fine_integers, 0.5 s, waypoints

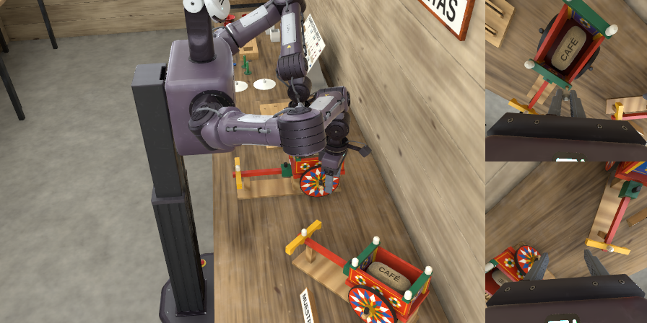R 416 -183 220, 1 0 -100, -48 -88 -1, 70. L 338 1 235, 0 1 -100, 51 -86 -1, 15. Base. Camera 138 -1238 1153, 1 79 -62, 100 -5 -5
41610,-18293,22039,-30383,7820,-69,6976,33826,54,23505,-30184,-8341,-120,1488,0,0,0

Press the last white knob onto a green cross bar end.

41703,-18172,22033,-30388,7828,-76,6976,33740,-251,22984,-30188,-8411,-64,0,-20,0,-2
